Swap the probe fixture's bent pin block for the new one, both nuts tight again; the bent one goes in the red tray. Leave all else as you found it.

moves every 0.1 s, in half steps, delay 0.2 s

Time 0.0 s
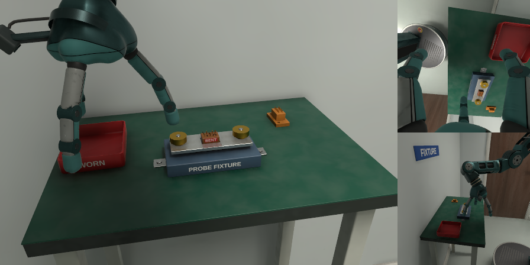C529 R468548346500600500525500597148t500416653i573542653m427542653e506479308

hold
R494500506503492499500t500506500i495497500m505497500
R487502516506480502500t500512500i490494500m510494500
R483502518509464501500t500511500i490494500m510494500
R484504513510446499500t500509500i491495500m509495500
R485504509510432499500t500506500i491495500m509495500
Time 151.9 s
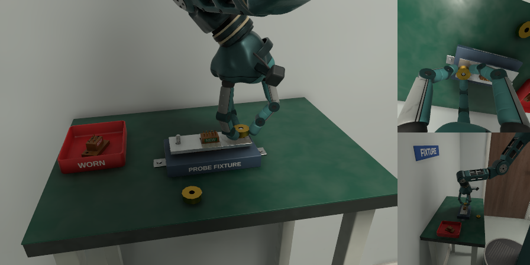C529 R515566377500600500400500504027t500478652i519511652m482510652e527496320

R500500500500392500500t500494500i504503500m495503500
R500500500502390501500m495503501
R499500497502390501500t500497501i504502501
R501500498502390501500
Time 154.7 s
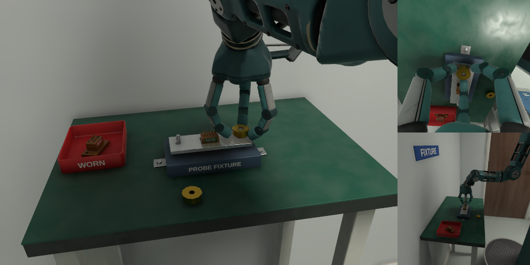C529 R515566376500600500492500400028t500478653i519511653m481511653e539505298

R501502498499570502500t500510493i486492491m513492491
R500502500500598500500t500519488i476486483m524486483
R500500500501608498500t500519490i478487486m522488486
R500498500501612498500t500520489i477487485m523486484
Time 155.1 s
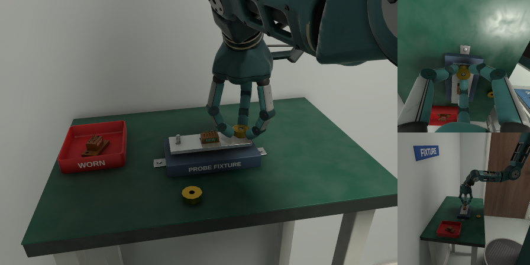C529 R515567376499600499464499407024t500480652i517510652m483510652e538505300

R499498502500612500500t500523488i475485483m526485482
R501498503500612500500t500524487i473484482m527484481
R502498501500604500500t500512494i486492492m515492492
R502498501498590499500t500499500i499500500m500500501
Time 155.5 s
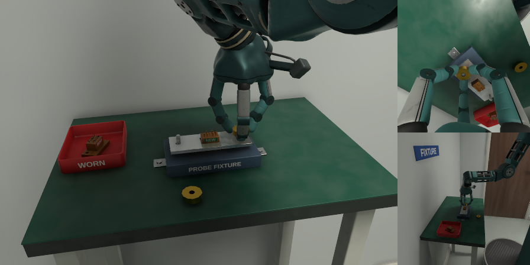C529 R515567376500600500403500474022t500480652i517510651m484509651e529499314

R502498501497562501500t500499500i501500500m499501500
R503498499499530502500t500499500i501501500m499501500
Rt500498499i501501499m499501499
R501500498500500500500t500497500i501501500m498501500
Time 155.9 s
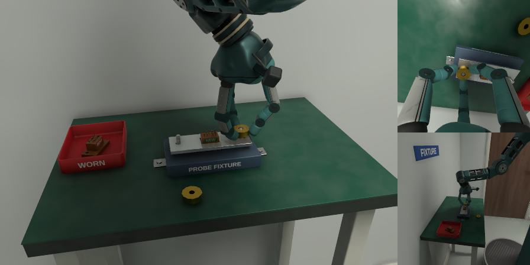C529 R515567377500600500402500521027t500478652i519511652m481511652e526494322

Rt500495500i504503500m495503500
Ri505503501m494503500
Rt500497500m496502500
R499500502500482500500
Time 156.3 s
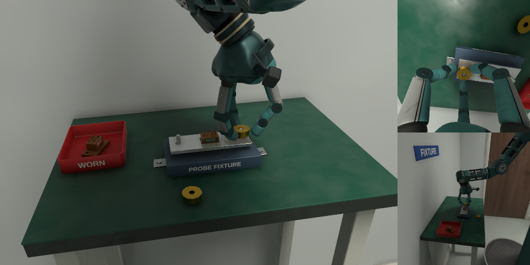C529 R516567376500600500402500521037t500473652i523513652m477513652e526494322

R499500502500452500500
R498500499500422500500
R499500497500402500500
R501500498500394500500
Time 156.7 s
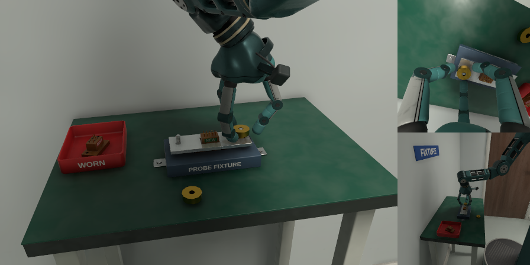C529 R515567377500600500401500488040t500472652i524514652m475514652e528497317

R501500498500390500500
R501500498502390501500
R503500499502390501500
R503500499500396500500t500504500i495497500m504498500
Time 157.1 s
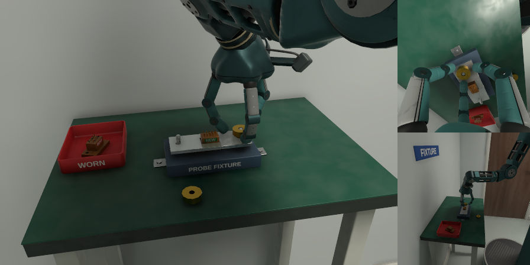C529 R515567376500600499441500419040t500472652i525514652m475514652e535503304

R500500500500410500500t500510500i491495500m509495500
R501500503502454501500t500511500i490494500m510494500
R502500501502520501500t500510500i491495500m510494500
R501500498500570500500t500505497i490494494m508495495
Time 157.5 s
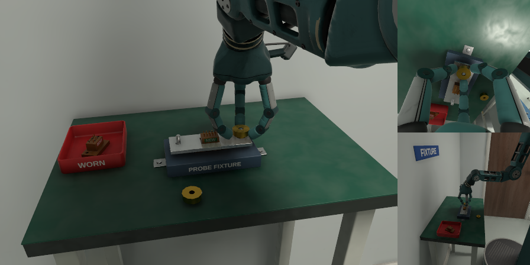C529 R515567377500600500497500400026t500479652i519511653m482511653e539505298

R498502499498596499500t500512493i481489488m517491489
R500502500498608499500t500520488i474485481m524486482
R499500502500612500500t500522487i472484480m526485481
R499498502501612498500t500522487i472484479m527485481
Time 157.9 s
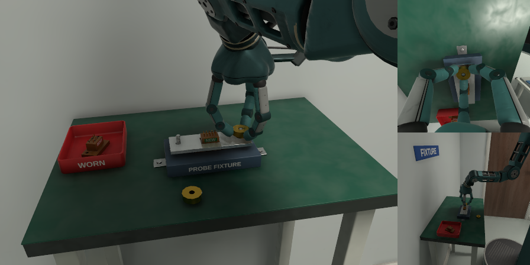C529 R515567376500600499446499416023t500480652i517510652m483510652e536504302

R499498502501612498500
R499498502500604500500t500512495i485491492m514492492
R502496501500590500500t500500501i500500501m500500501
Rt500499500i501500500m499500500
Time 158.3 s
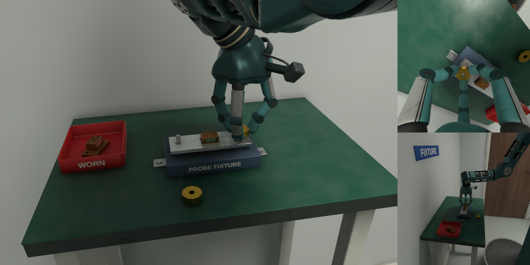C529 R515567376500600500400500492023t500480651i517510652m483510651e528497317

R502498501500480500500t500499500i501501500m499501500
R500500500499430502500t500498499i501500499m499501499
R500500500500402500500t500498499i501501499m498501499
R500500500500392500500t500494500i505503500m495503500
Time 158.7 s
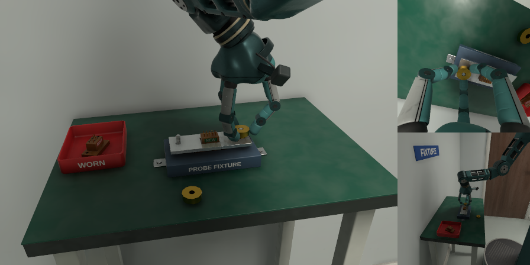C529 R515567377500600500401500488028t500477652i519511653m481511652e528497317

R501500498500390500500t500495501
R501500498500390500500t500497501m496502501
R501500498502390501500
R501500498502396501500t500505500i495497500m504498501
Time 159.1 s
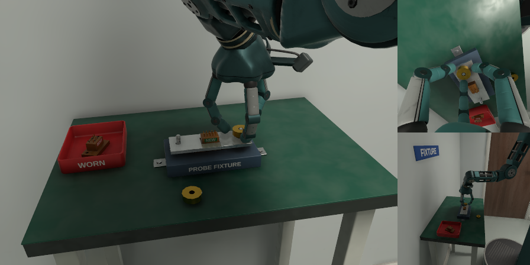C529 R515567376500600499433499426038t500472652i524514652m477513652e533502307

R500500500502410501500t500511500i489494500m509495500
R502500501t500512500i489494500m510494500
R502502501500520500500t500502499i497498498m503498498
R500502500500570500500t500508495i487493492m511493493
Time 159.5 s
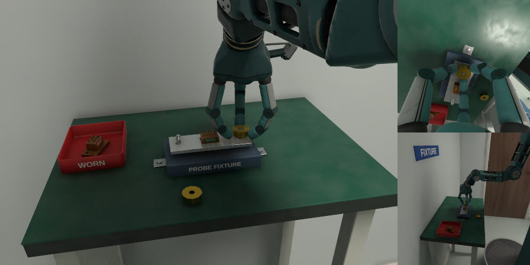C529 R515567376500600500496500400027t500479653i519511653m482511653e539505298

R498502499500596500500t500517490i477487484m522487485
R499500502500608500500t500523486i471483479m528484480
R499498502500612500500i472484480
R499498502499612497500t500522488i473484481
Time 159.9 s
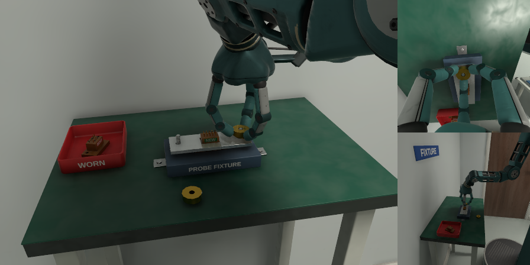C529 R515567376499600500438499422023t500480651i517510651m483510651e535503304

R499496502498612499500m527484482
R499496502498604499500t500511495i485491492m514492492
R501496503498590499500t500499500i499500500m501500500
R502496501i501500500m499500500
